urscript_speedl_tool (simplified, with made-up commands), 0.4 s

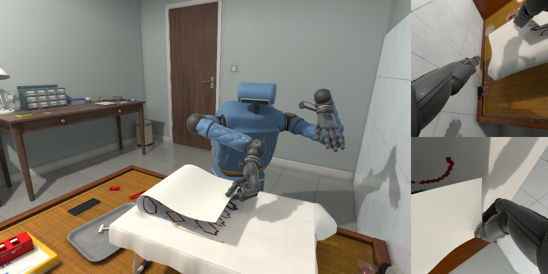R 89 398 662, -82 20 -53, 52 62 -58, 0, tips 14 38 124, 24 50 125, 6 44 67, -13 42 60. L 500 298 920, 0 100 0, 9 0 100, 26, tips 58 -103 74, 33 -142 97, 6 -149 106, -22 -144 97. Camera 732, 0 28 96, 100 -1 0

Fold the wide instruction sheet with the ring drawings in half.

right: speedl(in_tool([0.026, 0.062, -0.006, 0.02, 0.01, -0.03]), a=5)
right: rq_move(254)
right: set_thumb([0.000, 0.000, 0.000])
right: set_index([0.000, 0.000, 0.000])
right: set_middle([0.000, 0.000, 0.000])
right: set_ring([0.000, 0.000, 0.000])
left: speedl(in_tool([0.000, 0.000, 0.000, 0.00, 0.00, 0.00]), a=5)
left: rq_move(186)
left: set_thumb([0.000, 0.000, 0.000])
left: set_index([0.000, 0.000, 0.000])
left: set_middle([0.000, 0.000, 0.000])
left: set_ring([0.000, 0.000, 0.000])
